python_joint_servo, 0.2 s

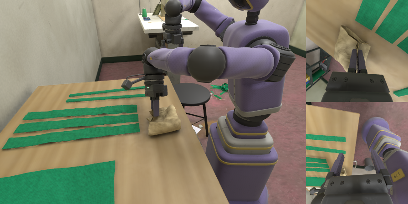R joints 141 43 -108 115 -61 87 -47, 339 -111 133, 0 0 -100, -91 -42 0, 68. L joints -64 146 70 98 90 -101 89, 406 178 35, -4 45 -89, 46 -79 -42, 3. Torso joints 179. Camera 387 685 401, 4 -84 -54, -100 -3 -3
right.servo_j([2.456, 0.750, -1.884, 2.013, -1.069, 1.518, -0.828])
right.gripper.move(0.068)
left.servo_j([-1.111, 2.555, 1.224, 1.704, 1.563, -1.769, 1.547])
left.gripper.move(0.003)
torso.move(0.179)

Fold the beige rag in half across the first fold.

right.servo_j([2.455, 0.750, -1.884, 2.013, -1.070, 1.518, -0.829])
left.servo_j([-1.128, 2.548, 1.240, 1.706, 1.547, -1.774, 1.546])
left.gripper.move(0.004)
